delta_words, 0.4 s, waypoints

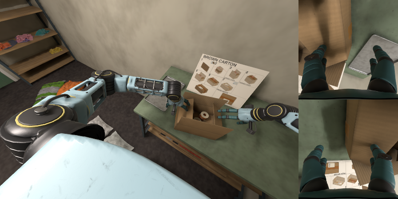R 475 553 264, -16 92 35, -95 -24 19, 110, tips 18 -66 131, 19 61 133, -19 66 131, -19 -66 131. L 181 553 347, 32 92 22, -91 24 34, 109, tips 19 66 131, 19 -60 133, -19 -66 131, -19 66 131. Base. Head 29 54. Camera 693, 0 81 58, 100 0 0

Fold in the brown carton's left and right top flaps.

R left 22 down 24 away 6 cw 1 open 1t500500500i500509496m500500500r500500500 L right 21 down 46 near 6 tipaway 0 open 2t500500500i500488495m500500500r500500500 B500500500
